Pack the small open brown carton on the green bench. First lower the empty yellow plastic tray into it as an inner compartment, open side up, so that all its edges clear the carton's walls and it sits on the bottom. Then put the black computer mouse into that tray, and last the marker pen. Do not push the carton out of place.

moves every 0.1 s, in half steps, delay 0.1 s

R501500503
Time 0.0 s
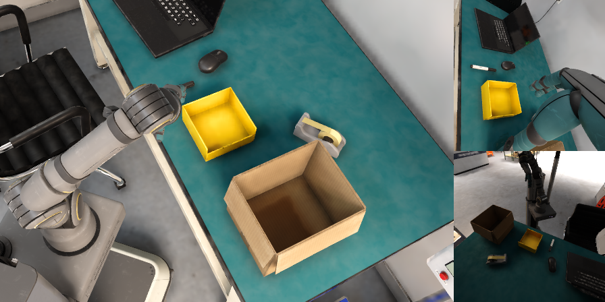C561 R482708380500600500529500596081t513490603i518589604m503590605e424714336

hold
R501502503e495492491
Re490484482
Re485476475
Re481468469
Re480464467
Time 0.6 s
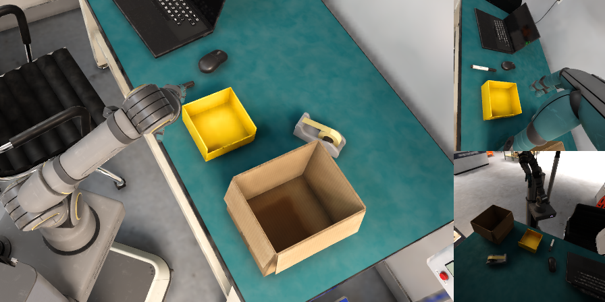C561 R482708380500600500529500596081t513490603i518589604m503590605e423713334

Re480462467
Re481462469
Re484464473
R501498503e488470479
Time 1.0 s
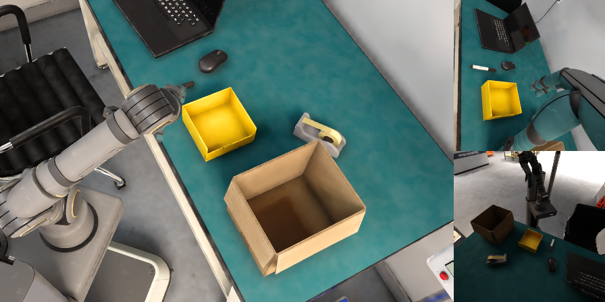C561 R482708380500600500529500596081t513490603i518589604m503590605e420707329

Re491476485
hold
hold
hold
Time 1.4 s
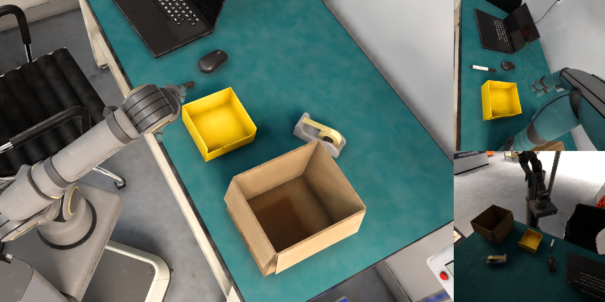C561 R482708380500600500529500596081t513490603i518589604m503590605e418703326

hold
R513518519497506501500t500502501i500498501m500498500
R526540539497512503500t500507501i500493501m500492500
R543568564494520504500t500511501i500489501m500488500
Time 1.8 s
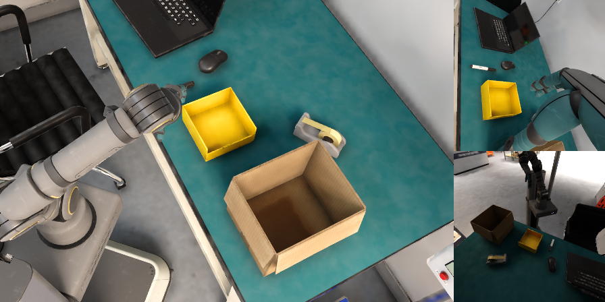C561 R482708380500600500529500596081t513490603i518589604m503589605e418703326

R555586582494526504500t500513500i500488500m500488500
R561598592491530505500t500512500i500489500m500488500
R565604598491532505500t500512500i500489500m500488500
R567606599491532505500t500513500i500488500m500488500
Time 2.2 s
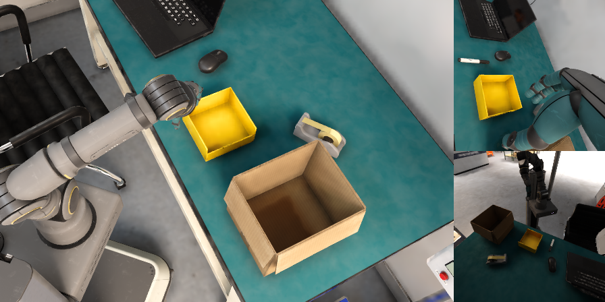C561 R491721392497600496542505591054t513506604i518572606m503573605e419700332

R568608602493534506500t500513500i500489500m500488500
R569608600493534506500t500503500i500498500m500499500
R569606600493534506500t501516496i500489497m500494498
R569604600493534506500t500502500i500495500m500495500
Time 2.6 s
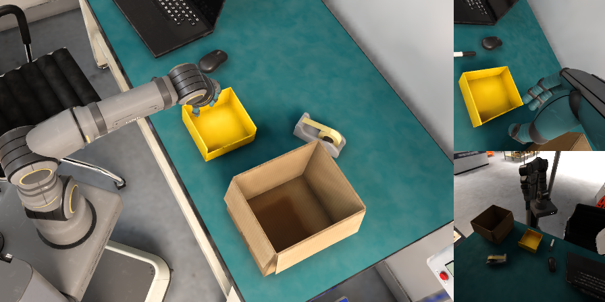C561 R499736406492599493555510583032t513517605i518562606m503562605e422696349

R569606600494532504500t500502500m500496500
R571608599494532504500t500503500i500498500m500499500
R572610597495532506500t502522493i499486496m500493498
R569612598497532507500t500502500i500497500m500499500
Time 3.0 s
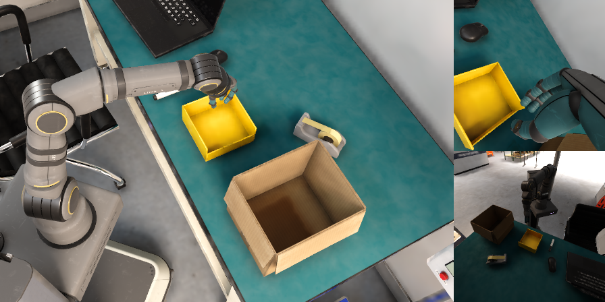C561 R510753422487599490569516570019t513525604i518555605m503558605e426699377

R569612598496532509500t499492502i500505501
R568610597497532507500
R563604593497532507500
R555592580499528506500
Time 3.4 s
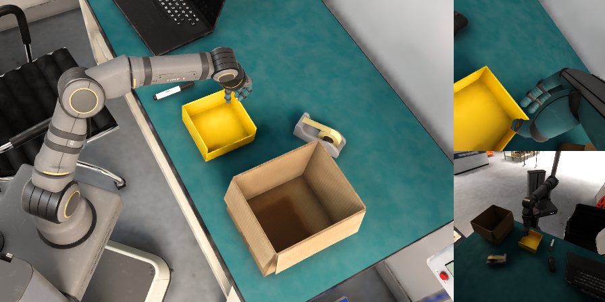C561 R521769437481598490579521557021t512523604i517556605m503557605e436712395

R543574564499522506500
R526550543
hold
hold
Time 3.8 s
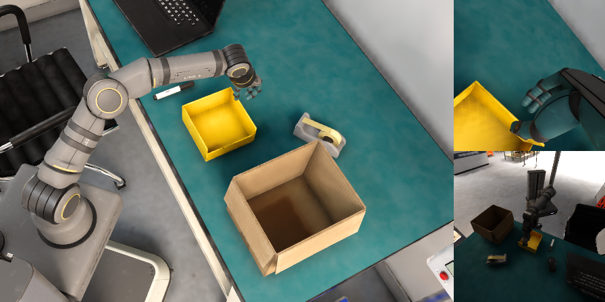C561 R527780446477597491584525548023t512521605i517557605m503557605e446725403

hold
hold
R502500501
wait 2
R501520498
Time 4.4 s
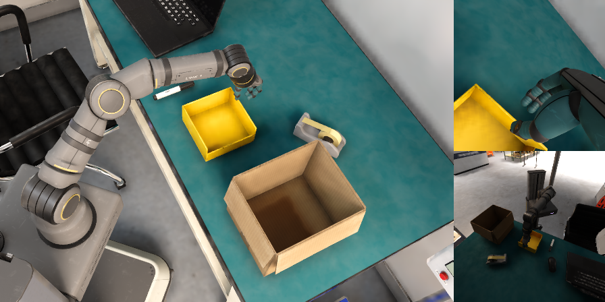C561 R527781447477597492585524547023t512521605i517557605m503557605e447726403

R502540496500502500500
R504560495
R503568497
R503568497
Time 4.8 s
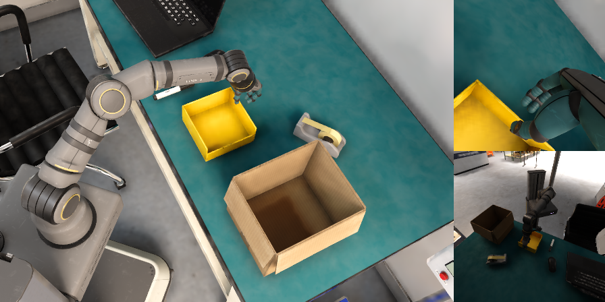C561 R528787447476597492585524547023t512521605i517557605m503557605e447727404

R500566500e500522513
R500562500
R499558502
R499554502
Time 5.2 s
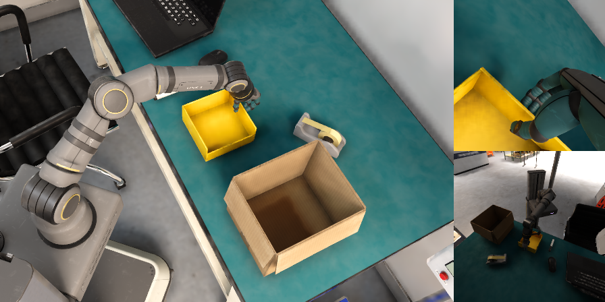C561 R528797446476597492585525547023t512521605i517557605m503557605e447730405

R499546502
R500534500
hold
hold
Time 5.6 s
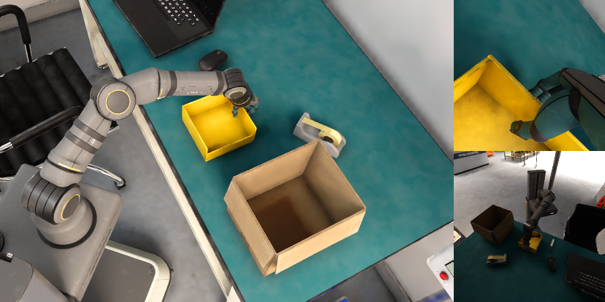C561 R528804447476597492585525547023t512521605i517557605m503557605e448733407

hold
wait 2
Rt500506500i500496500m500496500
hold
Rt500506500i500496500m500496500
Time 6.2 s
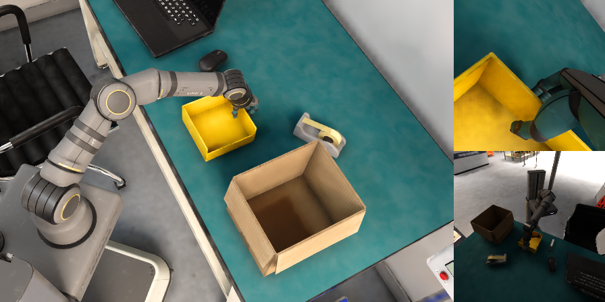C561 R528805447477597492585524547021t512522605i517556605m503556605e448733407

Rt500505500i500496500m500496500
Rt500505500i500496500m500496500
Rt500505500i500496500m500496500
Rt500505500i500495500m500496500
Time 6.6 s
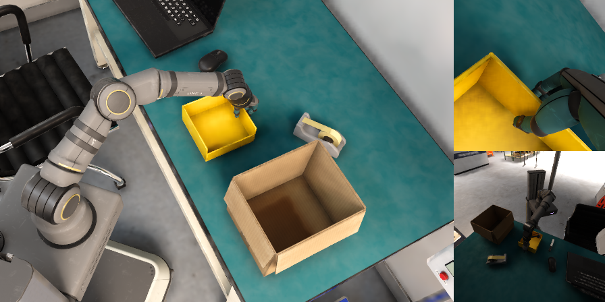C561 R528805447477597492585524547009t512530605i517551605m503551605e448733407

Rt500505500i500495500m500496500
Rt500501500i500495500m500495500
Rt500504498i500498499m500500499
Rt501509497i500496498m500499499
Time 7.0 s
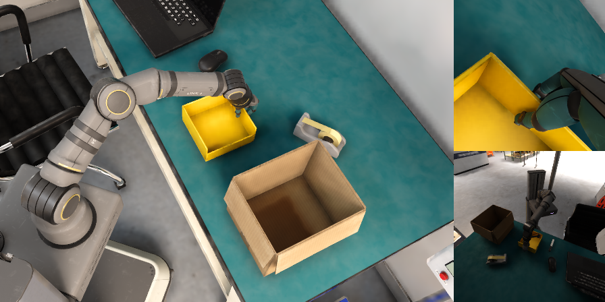C561 R528805447477597492585524547002t512532605i518547606m503547606e448733407

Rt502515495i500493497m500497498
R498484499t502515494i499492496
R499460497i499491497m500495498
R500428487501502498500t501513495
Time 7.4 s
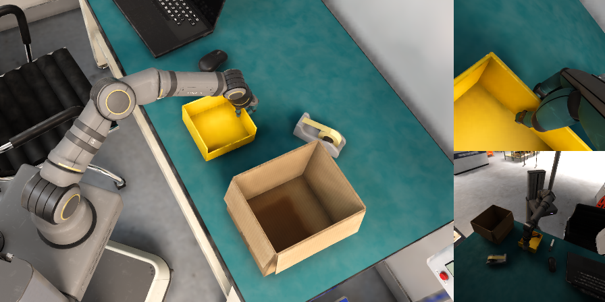C561 R528804447477597492585524547000t513535604i517547605m503547605e448733407

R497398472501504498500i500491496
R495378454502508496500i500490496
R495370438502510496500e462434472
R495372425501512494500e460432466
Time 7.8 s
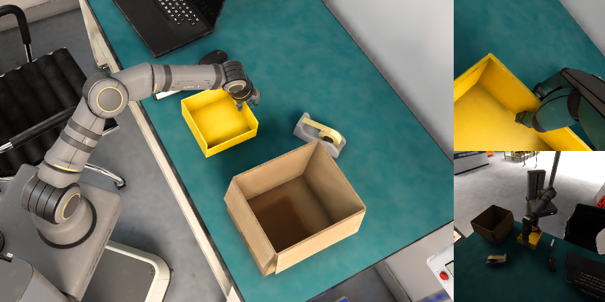C561 R528789442478597493587522545000t513534604i518546605m503547605e445726404

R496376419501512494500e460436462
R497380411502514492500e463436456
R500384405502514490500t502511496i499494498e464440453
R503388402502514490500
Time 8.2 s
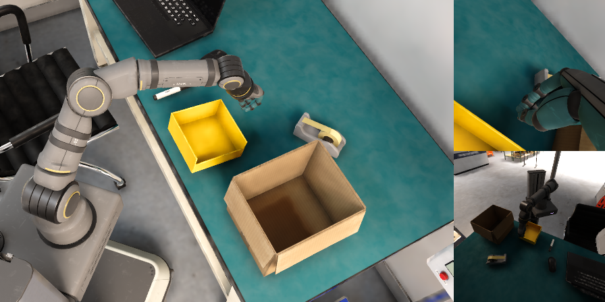C561 R527770430482598496590518539000t512539603i518544604m503544604e439716398

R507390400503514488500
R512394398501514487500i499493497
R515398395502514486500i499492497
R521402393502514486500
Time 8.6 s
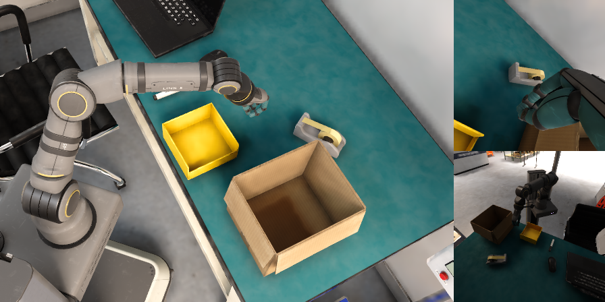C561 R528753415488599499594511533000t512539603i518544605m503544604e434708391

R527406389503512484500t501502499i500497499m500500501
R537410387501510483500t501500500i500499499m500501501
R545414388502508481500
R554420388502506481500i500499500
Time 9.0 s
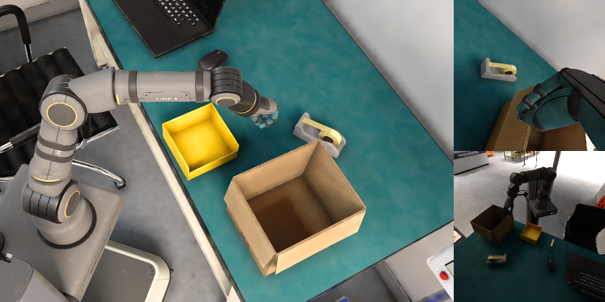C561 R533739398497600501596503527000t512538604i518545605m503545605e432703383

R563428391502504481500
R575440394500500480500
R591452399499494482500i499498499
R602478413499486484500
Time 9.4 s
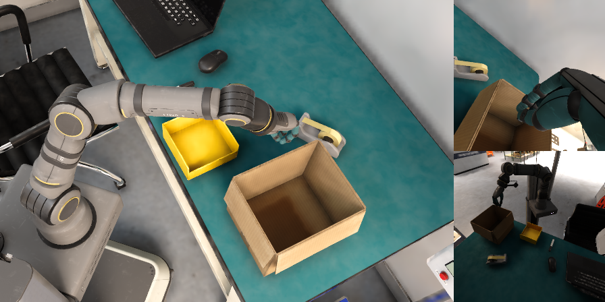C561 R543728381507600502597493525000t512537604i518545605m503545605e439703378

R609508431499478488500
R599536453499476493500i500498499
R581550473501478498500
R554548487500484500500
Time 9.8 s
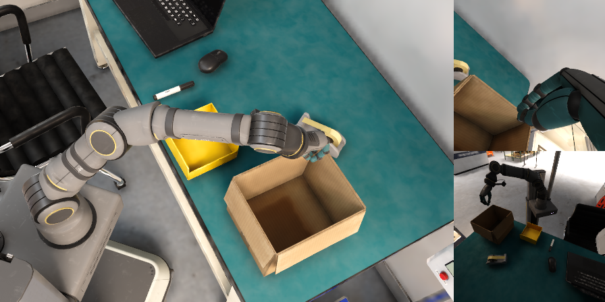C561 R559729371512599501593488535000t512537604i518545605m503545605e455711371

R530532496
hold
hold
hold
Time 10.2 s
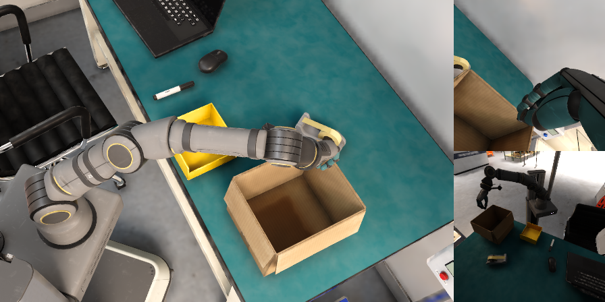C561 R564734370512599502591489540000t512537604i518545605m503545605e463717367

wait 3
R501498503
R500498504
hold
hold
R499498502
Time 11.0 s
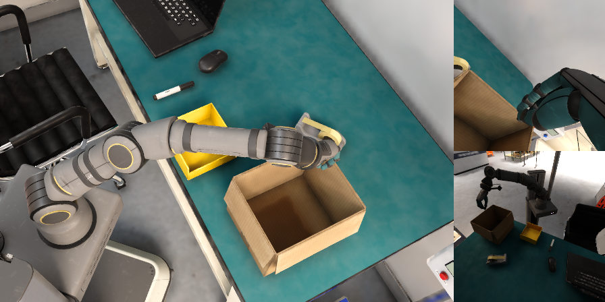C561 R564734371512599502591488540000t512537604i518545605m503545605e463717367

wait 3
R484510521501498503500t501501500i500499500m500501500
R469520543499498506500t501494500i500504500m500505500e466478541
R448534571498496510500t501487501i500510501m500510501e444466560
R432544590497496512500t501485500i500511500m500511500e431462565
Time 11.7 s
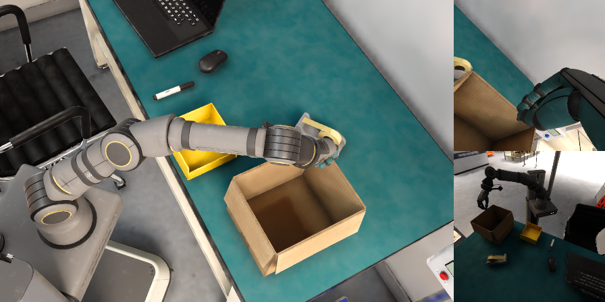C561 R563735372511599503591489540000t512536604i518546605m503547605e461715369

R422552603496494514500t500489500e423462562
R416558607495494515500
R416562607494494517500
R416566607494494517500
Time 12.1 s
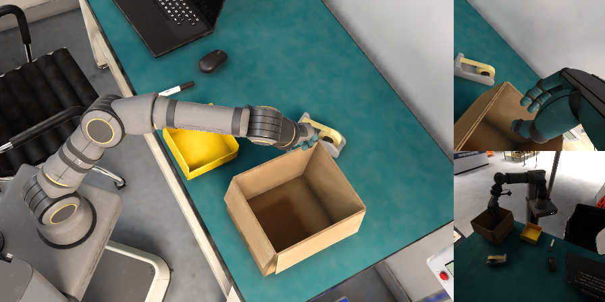C561 R552742387505600501590495543022t513522604i518556605m503557605e450710379

R418570606494494517500
R420574602494494517500
R421580600493494519500
R422582598493494519500
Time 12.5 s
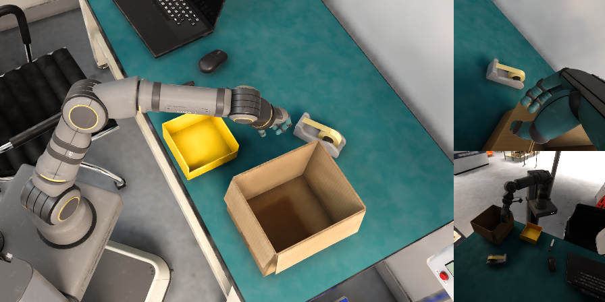C561 R539753403496600498589504545023t513521604i518557605m503557605e441707384

R423586597493496519500e466510540
R424586593494496517500e470514541
R426588589494496517500e474518543
R430584585494496517500
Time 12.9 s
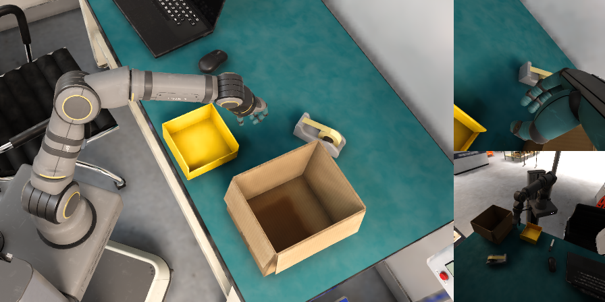C561 R527765417486599495587514547023t513521604i518557605m503557605e435708390

R440574574495496515500
R453558560497496512500
R469538539
hold
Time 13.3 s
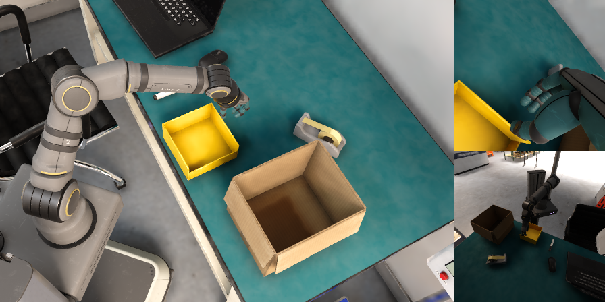C561 R517777429479597492584523549023t513521604i518557605m503557605e433711396

hold
hold
hold
hold
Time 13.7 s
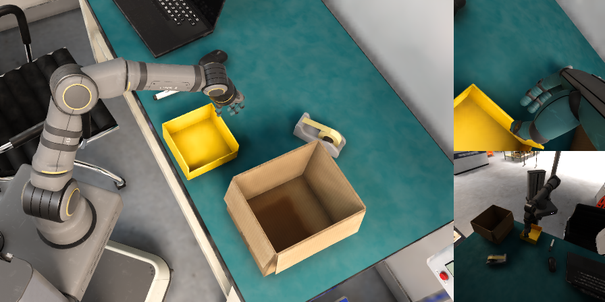C561 R515780431477597491584524549023t513521604i518557605m503557605e432711397

hold
hold
R501500498
hold
hold
R501500498
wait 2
R502522501
R502544501
R502564501
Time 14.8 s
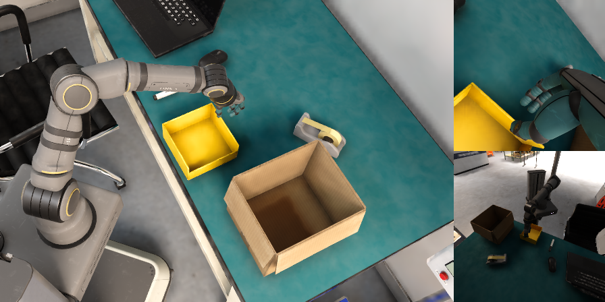C561 R515781431477597491584524549023t513521604i518557605m503557605e432711397

R499574502
R500574500
R499570502
R499564502
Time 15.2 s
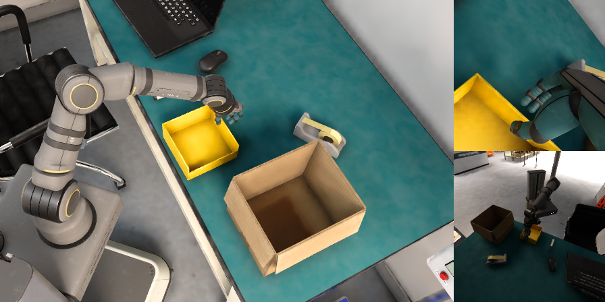C561 R515791431477597491584524549023t513521604i518557605m503557605e434714399

R499560502
R499556502e510522516
R499550502
R500536500
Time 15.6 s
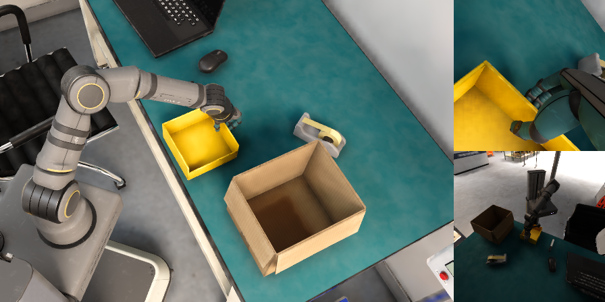C561 R515801432477597491584524549023t513521604i518557605m503557605e437716400

hold
hold
hold
hold
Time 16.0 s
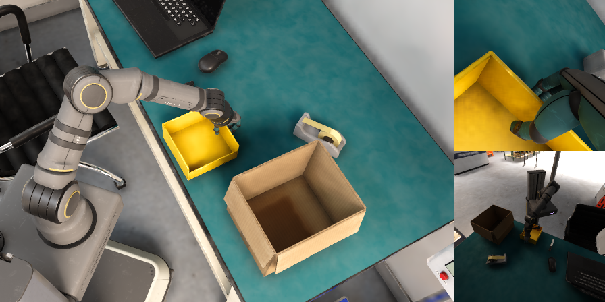C561 R515805432477597491584524549023t513521604i518557605m503557605e437718402

Rt500502500i500498500m500498500
Rt500504500i500496500m500496500
Rm500496500
Rt500503500i500496500m500496500
Rt500503500i500496500m500496500
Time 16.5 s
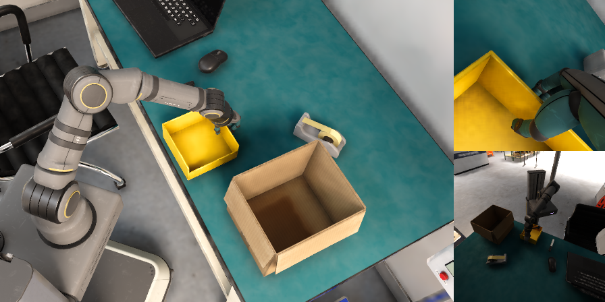C561 R515805432477597491584524549016t513525604i518553605m503554605e437718402

Ri500496500m500496500
Rt500503500i500496500m500496500
Rt500503500i500495500m500496500
Rt500503500i500495500m500496500
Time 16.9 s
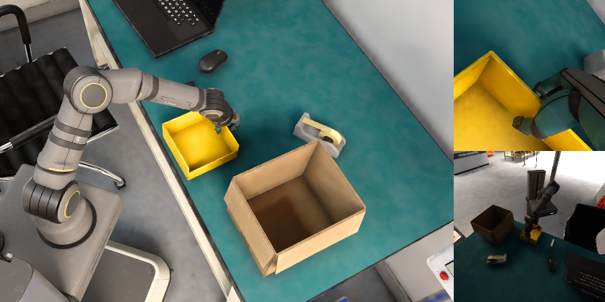C561 R515805432477597491584524549008t513528604i518548605m503549605e437718402

Rt500503500m500495500
Rt500503500i500501499m500495500
Rt500499500i500499500m500499500
Rt500505499i499496499m501499499
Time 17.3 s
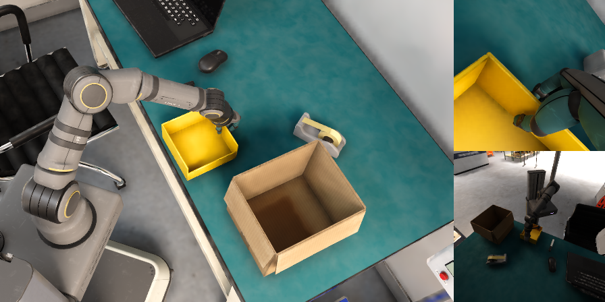C561 R515805432477597491584524549003t513530604i518546605m503545606e437718402

Rt501510497i499492498m501498498
R500496500t501513495i499491496m500496497
R505474504
R512446508499502502500t501512496i499491497
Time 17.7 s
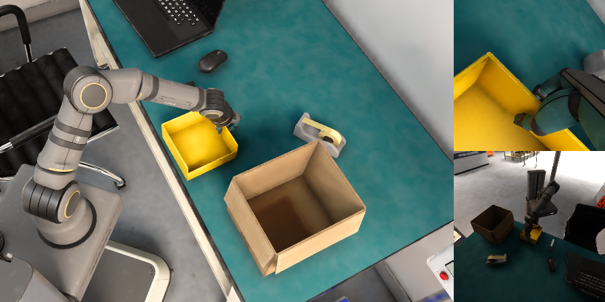C561 R515805432477597491584524549000t513531604i518544605m503544604e437718402

R531414514500506500500m501496499
R546390519500510500500t501512496
R554374516501512498500
R554364507501514498500
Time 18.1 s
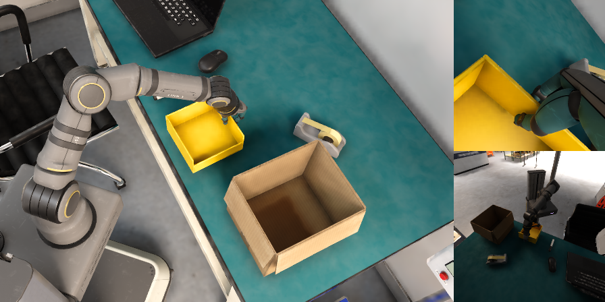C561 R519792434477597492585524547000t513531604i517543606m504545605e437718401

R546360486502514496500
R537360467500514496500
R530368444500512496500e504476471
R526374424500510496500e504474467
